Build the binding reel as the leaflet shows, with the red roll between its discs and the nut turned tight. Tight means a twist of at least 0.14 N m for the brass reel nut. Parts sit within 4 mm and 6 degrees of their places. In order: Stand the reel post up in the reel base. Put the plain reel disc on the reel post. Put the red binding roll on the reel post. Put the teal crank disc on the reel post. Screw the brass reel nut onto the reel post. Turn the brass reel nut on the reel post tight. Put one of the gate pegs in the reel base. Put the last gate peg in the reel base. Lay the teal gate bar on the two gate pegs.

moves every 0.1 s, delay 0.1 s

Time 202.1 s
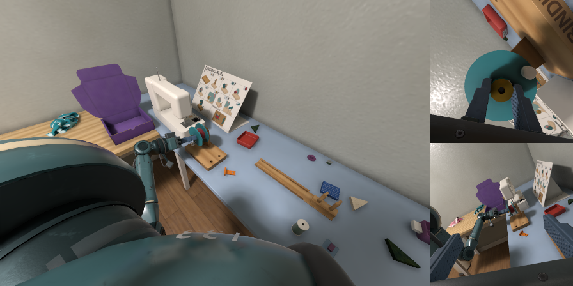C543 R594543268430507571570526566110e602590183 L472605375579518558442550564028e451613276 E532543

L501500501542499537500
L501500501543499537500
L501500501542499537500
L501500500542499537500
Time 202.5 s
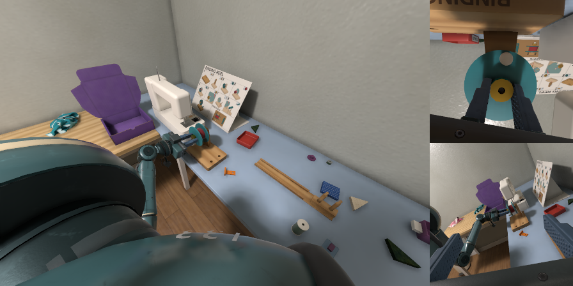C543 R594543268430507571570526566110e602590183 L472604376566520573434470568028e450614267 E532543

L501500500542500537500
L501500500540500536500
L501500500537499533500e486499488
L501500500534499531500
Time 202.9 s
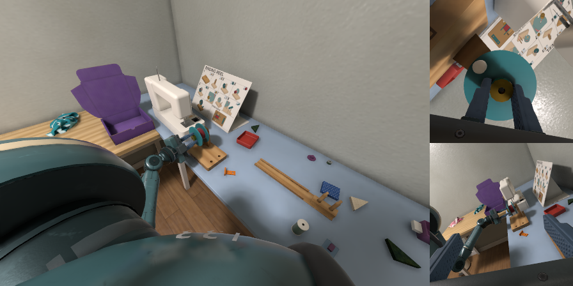C543 R594543268430507571570526566110e602590182 L472604376557509582462414535028e448614258 E532543

L501500500532499530500
L501500500532499530500e505500500
L501500500526500524510
L501500500514500512508
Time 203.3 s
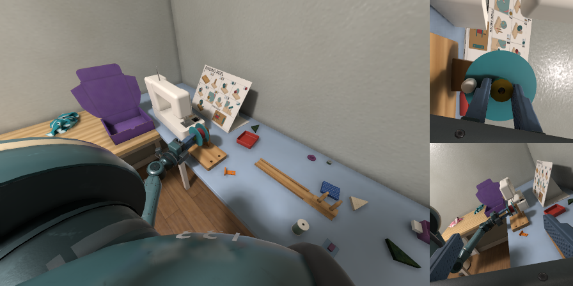C543 R594543268430507571570526566110e602590183 L472604376555492583510402484029e446614255 E532543

hold
hold
L500500500494501495500
L499501500481501484500
